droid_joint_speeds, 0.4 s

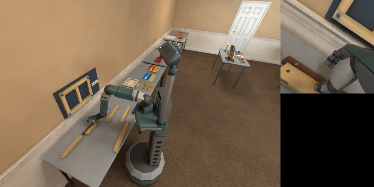R joints 14 73 96 -40 15, 657 -124 76, 30 9 -95, 87 -43 24, 53, tips 15 13 125, 21 81 125, 4 81 125. Torso joints 786. Base. Camera 206 870 1268, -8 -79 -61, -100 7 4

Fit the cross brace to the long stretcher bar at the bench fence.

[-0.37, 0.13, -0.48, 0.46, 0.51, 0.50, 0.000, 0.014, -0.002, 0.000, -0.009, 0.000, 0.000, -0.003, 0.002, 0.000, 0.000, 0.000, 0.000]
